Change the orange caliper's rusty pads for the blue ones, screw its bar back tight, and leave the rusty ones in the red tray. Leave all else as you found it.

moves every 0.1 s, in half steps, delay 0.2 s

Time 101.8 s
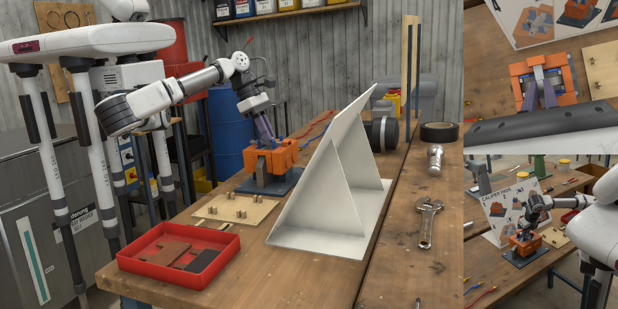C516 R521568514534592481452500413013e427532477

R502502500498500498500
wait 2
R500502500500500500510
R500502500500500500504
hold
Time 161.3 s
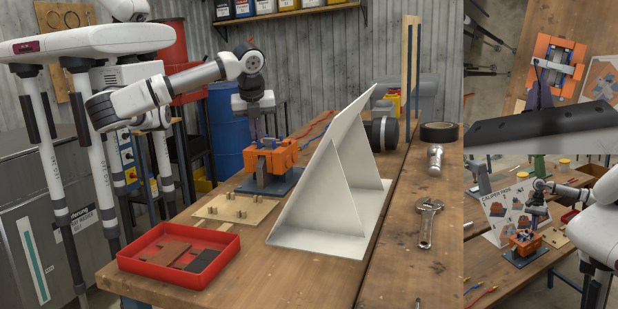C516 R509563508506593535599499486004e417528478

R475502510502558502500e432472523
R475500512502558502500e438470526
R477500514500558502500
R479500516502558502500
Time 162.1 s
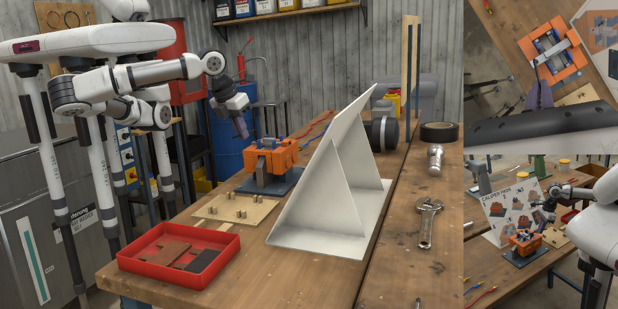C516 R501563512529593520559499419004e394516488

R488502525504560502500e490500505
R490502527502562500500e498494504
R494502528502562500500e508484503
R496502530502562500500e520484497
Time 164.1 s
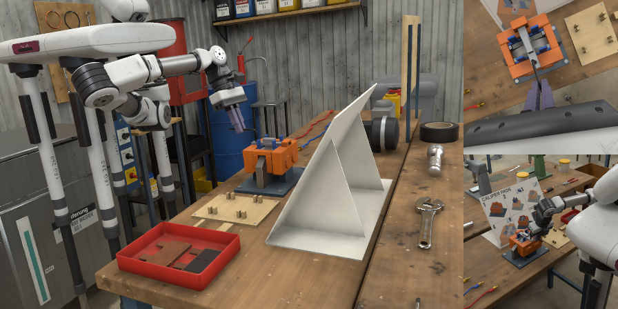C516 R501563526528593478442499419005e413517482

R495502490502476500500
R496502494500484502500
hold
R498498498
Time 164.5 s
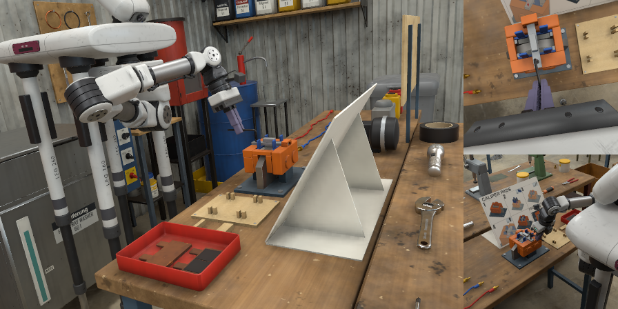C516 R500563525533593485458500409004e409524481

R498494498
R498488498
R498486500
R500490500
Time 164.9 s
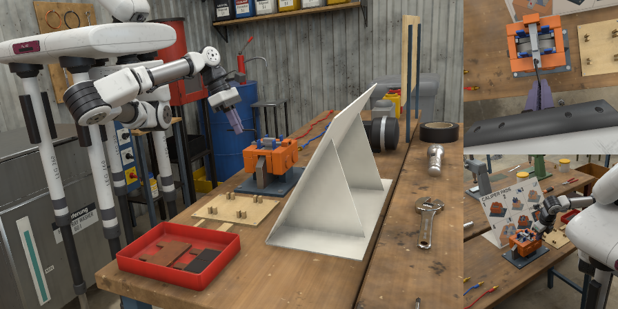C516 R500562525532594485459499409004e409523481

hold
hold
R500500500
R500496498
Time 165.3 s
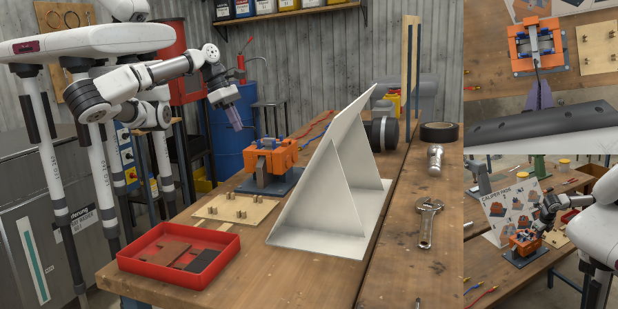C516 R500561524532594484458499409004e409522481

R497476490
R492458475502500498500
R481464453511500493500
R475484430521502488500
R470498412525502488500
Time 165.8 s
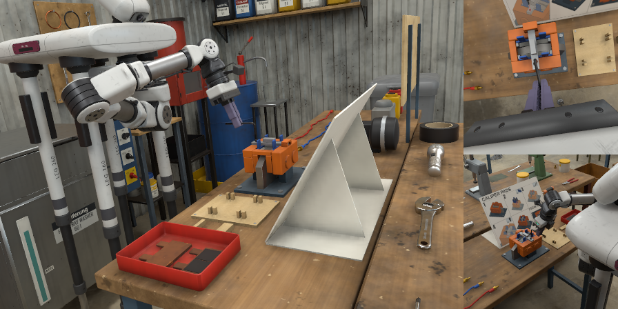C516 R499555521533593486459501409004e404525482

R469500403525502488500
R469498401523502488500
R467498401523504488500
R467500401523504488500
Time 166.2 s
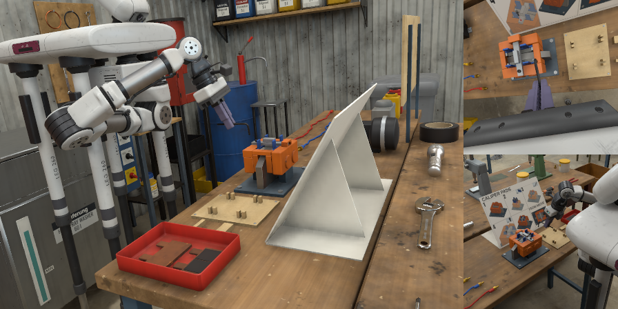C516 R493554503541591502458521411004e389544484

R469500401523504486500
R469504403525504486500
R469512405525502486500
R469528405519502489500
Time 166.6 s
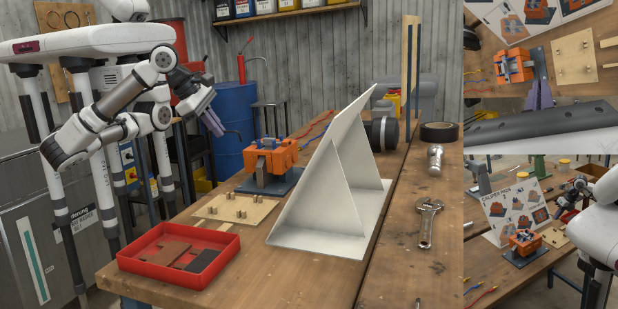C516 R487554483550585516459539418004e384556487

R471544410512502495500
R474560418506504498500
R476570424
R477578430500502502500
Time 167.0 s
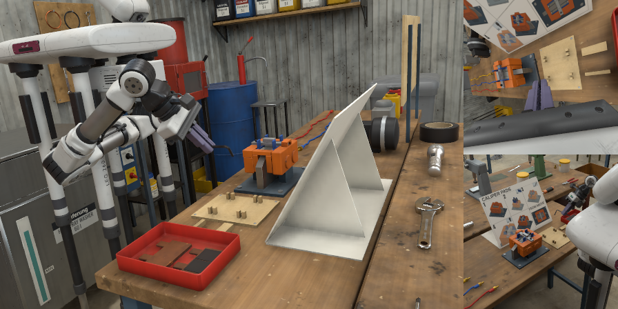C516 R481561464556579526461553424004e384565489

R479582434500502502500
R482580445
R483572455500502502500
R490564471500502502500
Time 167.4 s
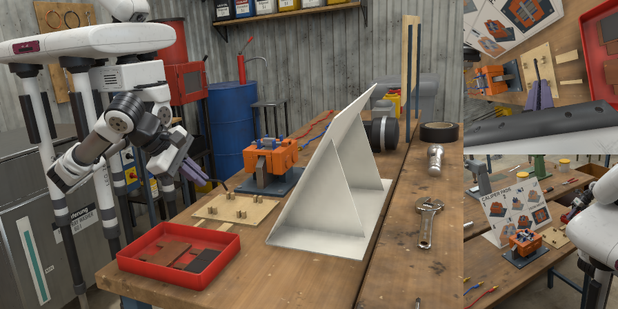C516 R476577450556579526460553425004e385571490

R495554486
R498534496
hold
hold
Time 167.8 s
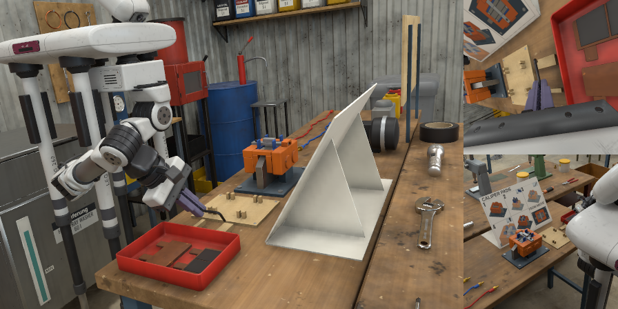C516 R474589444555579526459553426004e385576491

hold
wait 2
R500498500
hold
hold
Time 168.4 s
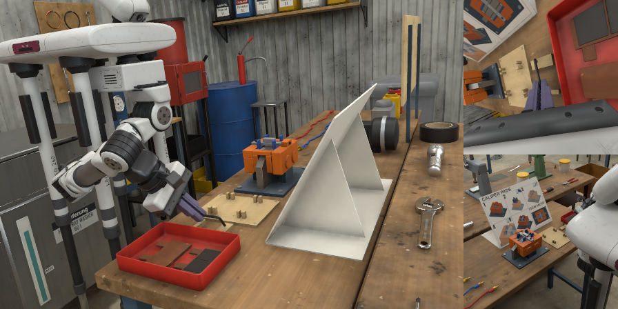C516 R474590444555579526459553426004e385576491

hold
R500506498496500502508
R500512498490500505500
R500514498479500510500
R498512498471500516500e490492503
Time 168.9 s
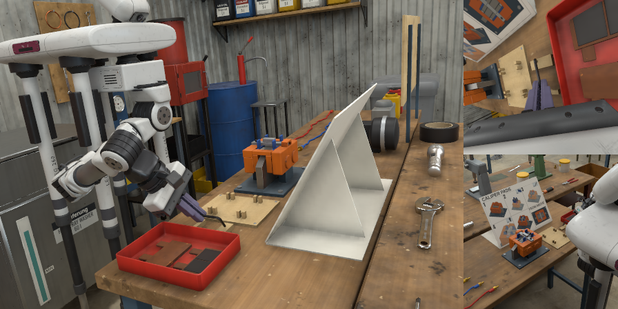C516 R474591444554581523458550424004e385576492

R498514496466502520500e488492505
R498516496466502522500
R498518496468500520508
R498518496468500520500
